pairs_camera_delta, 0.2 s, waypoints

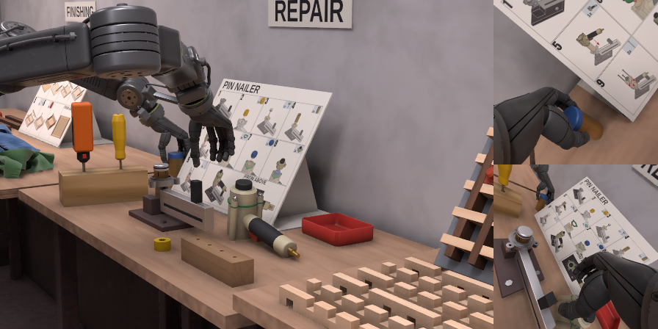R -77 -12 1528, 0 98 19, 49 -17 85, 53, tips 13 7 104, 18 72 105, 4 72 105, -10 72 102, -24 74 92. L -175 -5 1962, 0 98 19, -95 6 -32, 33, tips 12 -17 105, 18 -63 105, 3 -62 105, -10 -56 102, -23 -57 92. Base. Camera 422, 0 -98 -19

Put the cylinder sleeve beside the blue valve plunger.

R: position x=+0 y=+0 z=+0 grip=+1 thumb thumb_x=+0 thumb_y=-1 thumb_z=+0 index index_x=+0 index_y=+1 index_z=+0 middle middle_x=+0 middle_y=+0 middle_z=+0 ring ring_x=+0 ring_y=+0 ring_z=+0 | L: position x=+0 y=-3 z=+0 grip=+3 thumb thumb_x=+0 thumb_y=+2 thumb_z=+0 index index_x=+0 index_y=-2 index_z=+0 middle middle_x=+0 middle_y=-2 middle_z=+0 ring ring_x=+0 ring_y=-3 ring_z=+0 little little_x=+0 little_y=-3 little_z=+0 | base forward=+0 left=+0 turn_left=+0.0
